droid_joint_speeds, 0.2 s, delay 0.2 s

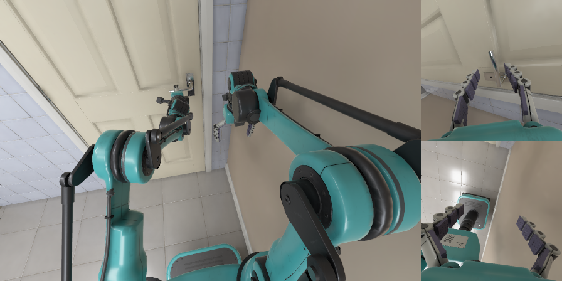R joints 2 12 114 0 90 -2, 505 -195 1066, 0 0 -100, 0 -100 0, 116. L joints -17 47 129 -33 30 127, 852 0 1037, 91 1 -42, 42 0 91, 60. Torso joints 165. Camera 49 -15 1665, 60 -12 -79, -19 -98 0

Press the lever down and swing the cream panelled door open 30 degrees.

[0.00, 0.00, 0.00, 0.00, 0.00, 0.00, 0.00, 0.02, 0.07, -0.04, 0.03, -0.01, -0.03, 0.48, 0.000]
